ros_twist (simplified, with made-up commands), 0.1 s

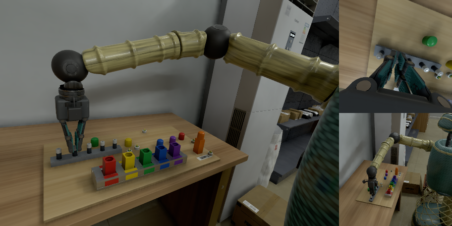R 692 333 69, 0 0 -100, -11 -99 0, 8. Camera 162 448 355, 69 -65 -30, -65 -75 13

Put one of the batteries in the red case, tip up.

twist: {linear: {x: -0.005, y: -0.007, z: 0.086}, angular: {x: 0.00, y: 0.00, z: 0.00}}
gripper: {position: 0.000}
